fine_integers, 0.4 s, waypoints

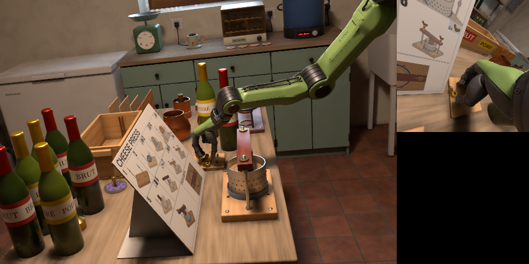R 537 -488 819, 0 0 -100, 51 -86 0, 30, tips 15 24 124, 24 69 125, 6 69 125, -10 40 66. Base. Camera 1001 701 1408, -32 -87 -37, -91 39 -12
53748,-48816,81850,30272,8352,40,3017,1486,2424,12448,2354,6950,12524,615,6933,12547,-979,4016,6613,0,0,0

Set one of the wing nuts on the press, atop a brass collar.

54068,-48317,79432,29975,9386,28,2997,1479,2404,12418,2356,6959,12546,616,6881,12501,-977,4016,6624,0,0,0
